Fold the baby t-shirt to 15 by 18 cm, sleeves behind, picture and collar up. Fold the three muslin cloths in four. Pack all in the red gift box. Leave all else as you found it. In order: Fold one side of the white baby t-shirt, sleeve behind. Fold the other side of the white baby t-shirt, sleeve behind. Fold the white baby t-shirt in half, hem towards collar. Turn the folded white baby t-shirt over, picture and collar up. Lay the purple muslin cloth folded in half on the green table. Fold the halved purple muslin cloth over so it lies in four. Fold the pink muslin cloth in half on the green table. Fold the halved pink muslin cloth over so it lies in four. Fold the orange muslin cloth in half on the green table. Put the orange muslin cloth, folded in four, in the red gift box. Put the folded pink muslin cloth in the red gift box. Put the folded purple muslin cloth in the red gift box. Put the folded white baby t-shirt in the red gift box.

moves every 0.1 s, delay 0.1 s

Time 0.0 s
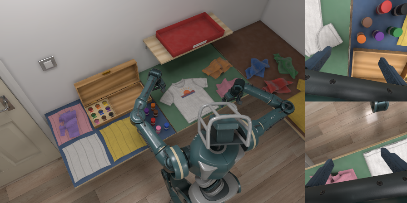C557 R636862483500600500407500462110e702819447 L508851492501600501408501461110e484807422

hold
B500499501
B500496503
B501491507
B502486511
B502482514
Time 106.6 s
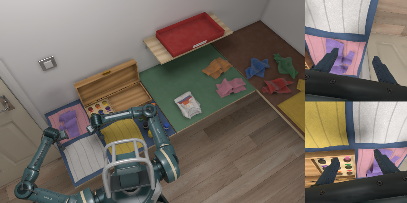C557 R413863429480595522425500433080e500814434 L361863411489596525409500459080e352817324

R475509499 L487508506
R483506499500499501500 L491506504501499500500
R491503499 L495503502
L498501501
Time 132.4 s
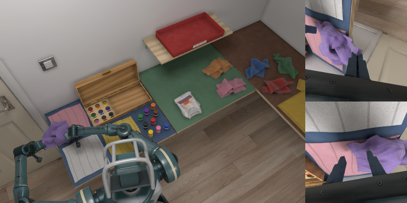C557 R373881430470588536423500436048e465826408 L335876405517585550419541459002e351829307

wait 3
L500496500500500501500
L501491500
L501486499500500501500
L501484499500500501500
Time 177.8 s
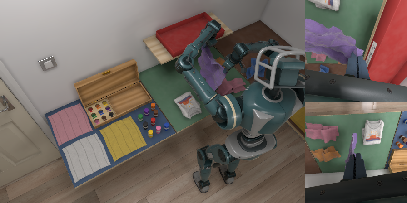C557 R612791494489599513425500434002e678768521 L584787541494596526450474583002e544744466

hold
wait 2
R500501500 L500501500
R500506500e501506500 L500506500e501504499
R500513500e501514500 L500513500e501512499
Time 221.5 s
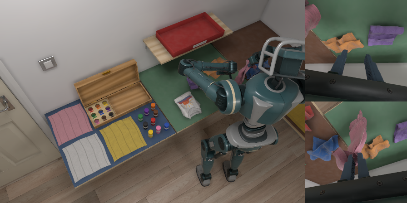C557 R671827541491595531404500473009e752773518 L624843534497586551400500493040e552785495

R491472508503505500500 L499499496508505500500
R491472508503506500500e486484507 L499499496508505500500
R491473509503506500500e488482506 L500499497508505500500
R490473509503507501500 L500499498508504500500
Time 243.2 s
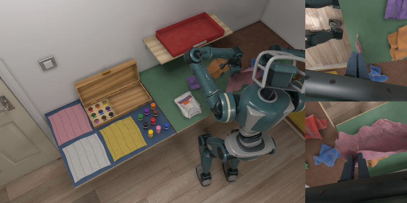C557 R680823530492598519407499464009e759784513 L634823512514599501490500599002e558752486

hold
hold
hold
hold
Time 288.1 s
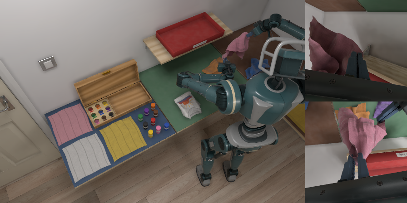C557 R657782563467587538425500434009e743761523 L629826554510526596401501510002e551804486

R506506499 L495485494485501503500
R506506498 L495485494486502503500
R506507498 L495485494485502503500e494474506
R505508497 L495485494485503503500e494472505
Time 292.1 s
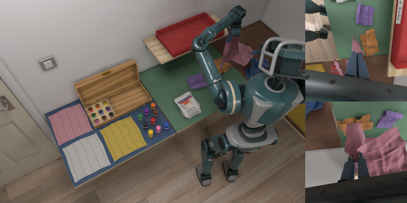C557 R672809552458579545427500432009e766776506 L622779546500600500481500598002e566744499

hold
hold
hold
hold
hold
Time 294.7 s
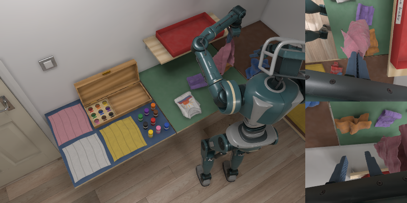C557 R672812551452575546430500428041e770778501 L622779546500600500481500598002e566744499

R500515492507493508500
R499515492507493508500
R498515493507493509500
R497515495506493509500
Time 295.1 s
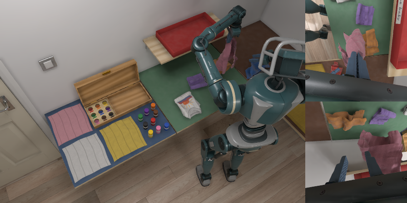C557 R672819548439563548438501421041e776781492 L622779546500600500481500598002e566744499

R496515496506493509500
R495514496506494510500
R494514496506494510500
R493514495505493510500
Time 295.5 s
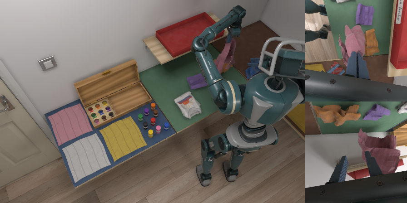C557 R670826546427549547446501416041e778784488 L622779546500600500481500598002e566744499

R492514495505493510500
R491513494505494510500
R491512494505494510500
R493510496504495508500
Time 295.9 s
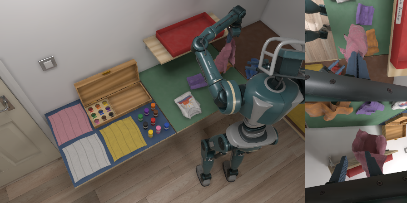C557 R667832544416534543455501411041e777791486 L622779546500600500481500598002e566744499

R495507497502497506500
R497503498501498503500
hold
hold
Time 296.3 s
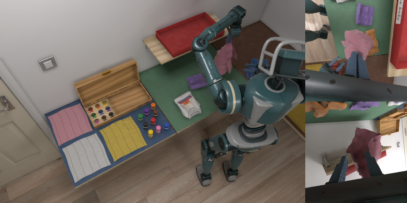C557 R664835542411524539460500409041e775796485 L622779546500600500481500598002e566744499

hold
R500500500
hold
hold
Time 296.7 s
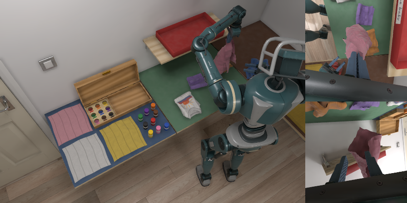C557 R664835542411524539460500408041e775796485 L622779546500600500481500598002e566744499

hold
hold
hold
hold
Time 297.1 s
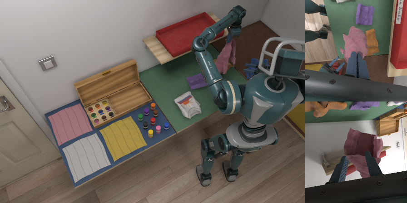C557 R664835542411524539460500408041e775796485 L622779546500600500481500598002e566744499

hold
hold
hold
hold
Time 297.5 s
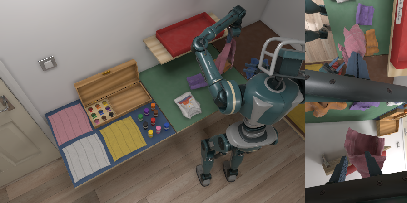C557 R664835542411524539460500408041e775796485 L622779546500600500481500598002e566744499

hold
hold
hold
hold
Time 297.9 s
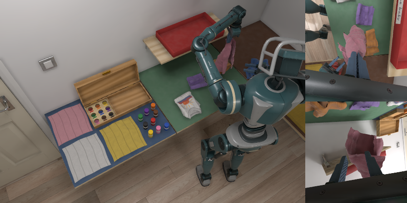C557 R664835542411524539460500408041e775796485 L622779546500600500481500598002e566744499

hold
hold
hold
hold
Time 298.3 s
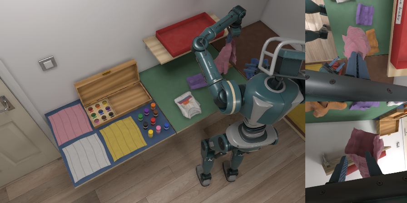C557 R664835542411524539460500408041e775796485 L622779546500600500481500598002e566744499

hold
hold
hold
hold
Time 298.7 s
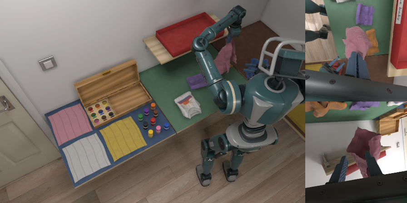C557 R664835542411524539460500408041e775796485 L622779546500600500481500598002e566744499

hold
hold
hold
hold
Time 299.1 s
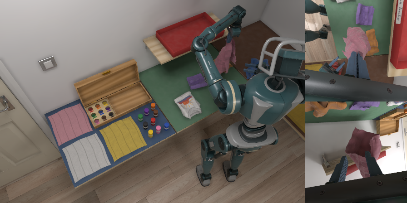C557 R664835542411524539460500408041e775796485 L622779546500600500481500598002e566744499

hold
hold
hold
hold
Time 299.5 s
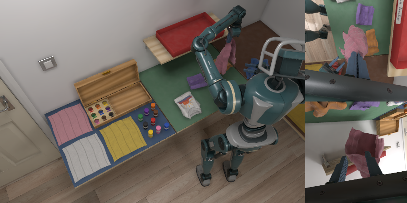C557 R664835542411524539460500408041e775796485 L622779546500600500481500598002e566744499

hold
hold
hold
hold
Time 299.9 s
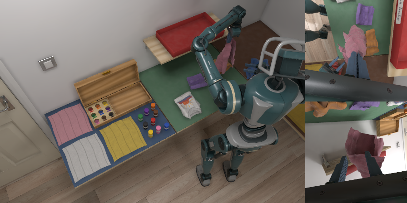C557 R664835542411524539460500408041e775796485 L622779546500600500481500598002e566744499

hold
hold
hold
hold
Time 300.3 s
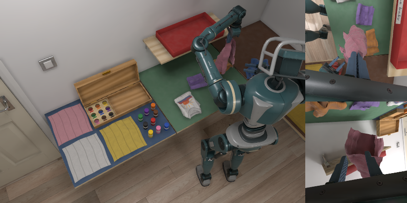C557 R664835542411524539460500408041e775796485 L622779546500600500481500598002e566744499

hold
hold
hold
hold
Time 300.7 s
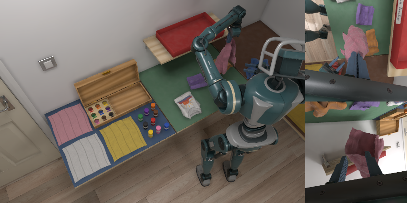C557 R664835542411524539460500408041e775796485 L622779546500600500481500598002e566744499

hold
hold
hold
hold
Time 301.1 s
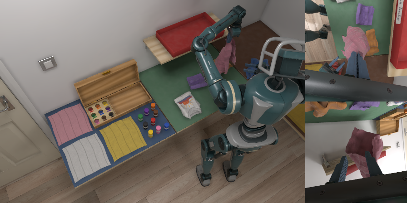C557 R664835542411524539460500408041e775796485 L622779546500600500481500598002e566744499

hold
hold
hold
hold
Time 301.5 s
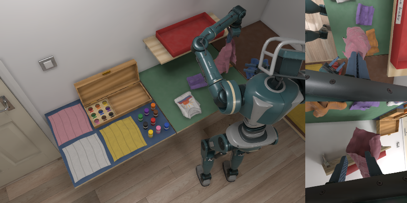C557 R664835542411524539460500408041e775796485 L622779546500600500481500598002e566744499

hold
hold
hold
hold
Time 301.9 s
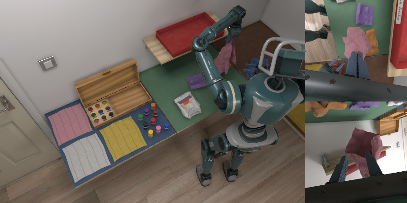C557 R664835542411524539460500408041e775796485 L622779546500600500481500598002e566744499

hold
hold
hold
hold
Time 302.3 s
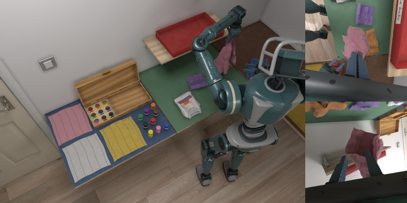C557 R664835542411524539460500408041e775796485 L622779546500600500481500598002e566744499

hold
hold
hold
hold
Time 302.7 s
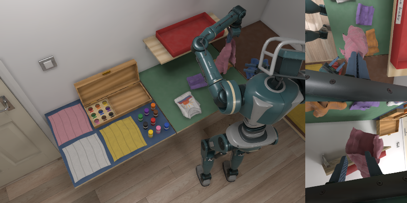C557 R664835542411524539460500408041e775796485 L622779546500600500481500598002e566744499

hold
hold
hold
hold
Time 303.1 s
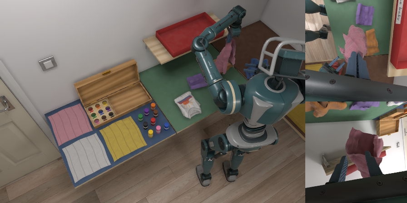C557 R664835542411524539460500408041e775796485 L622779546500600500481500598002e566744499

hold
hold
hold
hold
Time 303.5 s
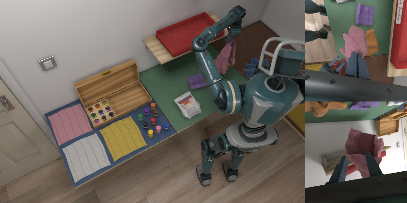C557 R664835542411524539460500408041e775796485 L622779546500600500481500598002e566744499

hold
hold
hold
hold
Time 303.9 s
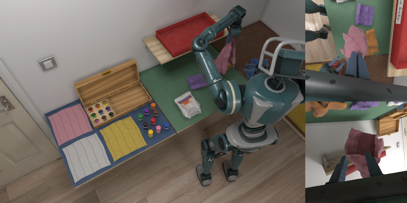C557 R664835542411524539460500408041e775796485 L622779546500600500481500598002e566744499

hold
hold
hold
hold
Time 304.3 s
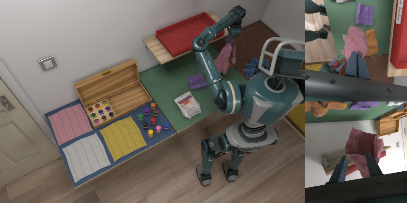C557 R664835542411524539460500408041e775796485 L622779546500600500481500598002e566744499

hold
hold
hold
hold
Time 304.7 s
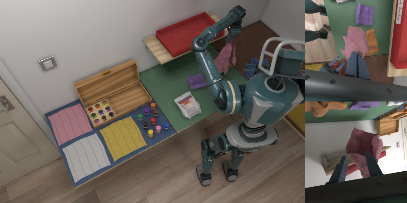C557 R664835542411524539460500408041e775796485 L622779546500600500481500598002e566744499

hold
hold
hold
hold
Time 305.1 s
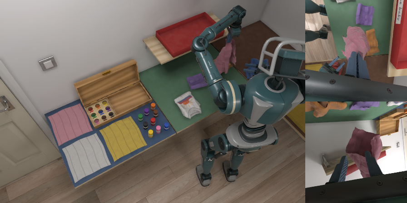C557 R664835542411524539460500408041e775796485 L622779546500600500481500598002e566744499

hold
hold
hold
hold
R498499500500502501510 L500500500500498500500
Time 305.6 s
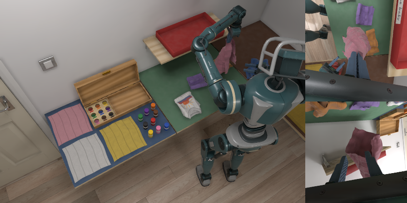C557 R664835542411524539460500408041e775796485 L622779546500600500481500598002e566744499

R497497500501503501500 L499500501500496500500
R495495500501504501500 L499500501500493500500
R494494501502505501500 L499500501500491500500
R493494500502506502500 L499500501500490500500
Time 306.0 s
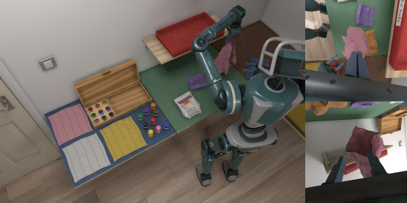C557 R663834542413523543456501410051e775800483 L621779546500600500475500597002e566744499

R494493500502506502500 L499500501500490500500
R494493500501506502500 L498500501500490501500
R494493501501506502500 L498500501500490501500
R494494501502506502500 L499500501500490500500
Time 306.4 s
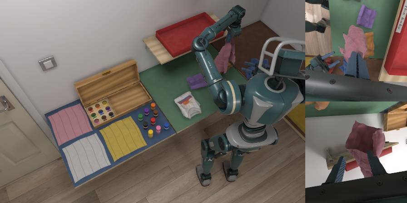C557 R661831542416520551448501414051e771811476 L621779547500600500461500592002e566743499

R494493500502506502500 L499500501500490500500
R494494500501506501500 L499500501500490500500
R494494500501506501500 L499500501500490500500
R494493500501506502500e485519488 L499500501500490500500
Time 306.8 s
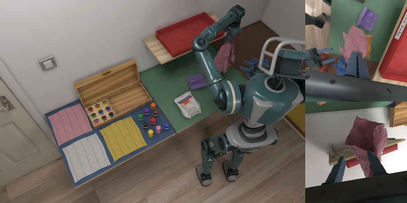C557 R658829543421517558441502419051e766820470 L620779547500600500448500585002e566743499

R494493501502506502500e484518488 L498500501500490500500
R494493501502506502500e482518488 L498500502500489500500
R495494500501506502500 L499500502500489500500
R495493500501506502500 L499500501501490500500
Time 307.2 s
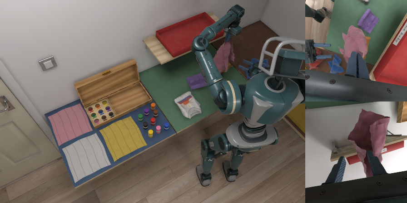C557 R656826543426514566434502425051e759828465 L620779548500600500436500576002e566743499

R494493501502506502500 L499500501501491500500
R494493501502506502500 L499500501500490500500e500496498
R494494500501506502500 L499500501500490500500
R495494500501506502500 L499499501500490500500
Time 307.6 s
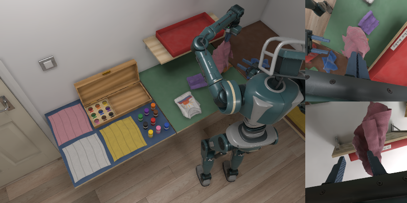C557 R653824543431510572428501431051e750836460 L619779548500600500425500566002e566742499

R495494501501506502500 L498500501500490500500
R496495501501505501500 L499500501500492500500
R497496500501504501500 L499500501500495500500
L500500500
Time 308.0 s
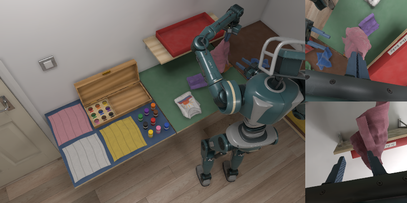C557 R651821543437508578422500437051e741841455 L619779549500600500417500555002e566742498

L500500500500499500500
hold
L500500500
hold
